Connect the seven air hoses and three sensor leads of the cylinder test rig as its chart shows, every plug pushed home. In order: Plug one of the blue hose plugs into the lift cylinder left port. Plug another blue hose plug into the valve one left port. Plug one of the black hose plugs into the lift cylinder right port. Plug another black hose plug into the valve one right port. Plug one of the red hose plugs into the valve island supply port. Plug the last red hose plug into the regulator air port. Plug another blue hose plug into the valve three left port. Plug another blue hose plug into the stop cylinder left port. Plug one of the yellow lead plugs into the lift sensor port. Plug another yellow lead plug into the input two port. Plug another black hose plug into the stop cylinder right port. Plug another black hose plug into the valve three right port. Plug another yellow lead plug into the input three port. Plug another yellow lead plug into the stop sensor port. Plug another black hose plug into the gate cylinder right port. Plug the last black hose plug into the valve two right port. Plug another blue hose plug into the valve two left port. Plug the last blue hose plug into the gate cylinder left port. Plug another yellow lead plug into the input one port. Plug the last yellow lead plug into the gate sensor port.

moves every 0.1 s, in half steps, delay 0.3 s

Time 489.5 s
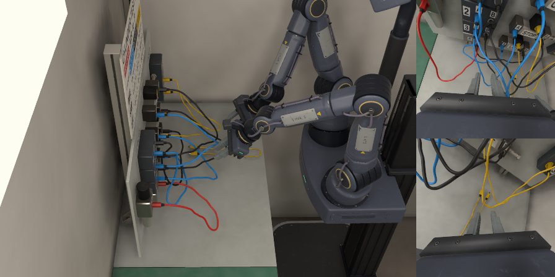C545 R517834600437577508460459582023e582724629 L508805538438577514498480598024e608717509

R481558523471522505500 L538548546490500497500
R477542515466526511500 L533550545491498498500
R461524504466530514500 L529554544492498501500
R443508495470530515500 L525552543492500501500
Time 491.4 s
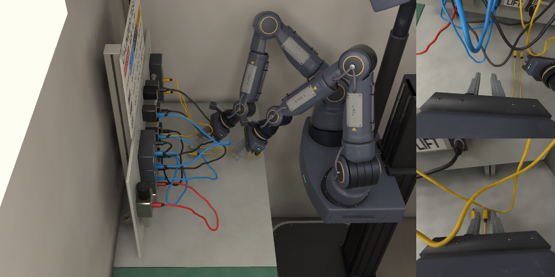C545 R491856605427568500500500600023e553750644 L524832561442581500496497600024e609725553

hold
hold
R498506499499504502500
R493518497499508502500
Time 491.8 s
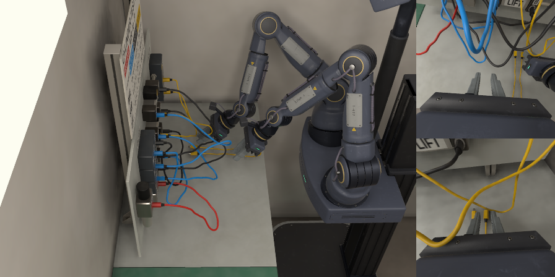C545 R491856605427568500499500600023e552751643 L524832561442581500496497600024e609725553

R484534497500510500500
R481542498500510500500
R486538499
R490524500 L503498500
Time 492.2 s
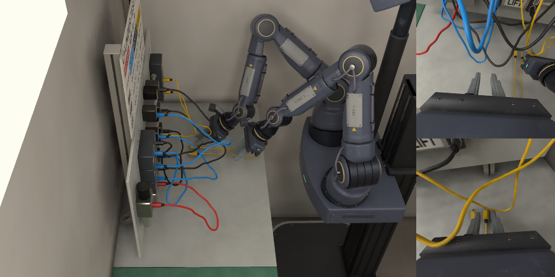C545 R489859605426568502503500600023e551753643 L524832560442581500496497600024e609725553

R496510499
hold
hold
R503498500500500500477
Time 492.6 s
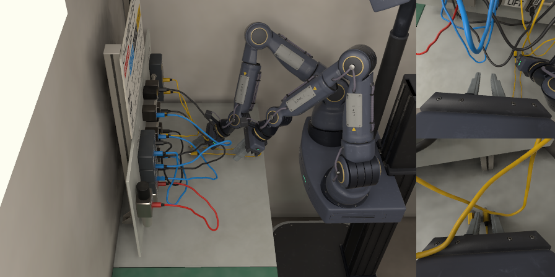C545 R486866605426567505507500600023e545760641 L524832561442581500496497600024e609725553

hold
hold
hold
hold
hold
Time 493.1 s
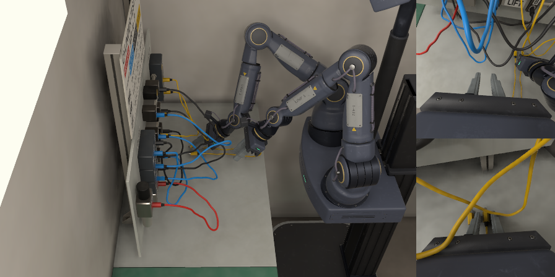C545 R486866605426567505507500600023e545761641 L524832561442581500496497600024e609725553

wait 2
R503488503500502500500
R507474511
R517460537501506498500e531456512 L502502504500500503500
R527452568500512497500e550442525 L500506513
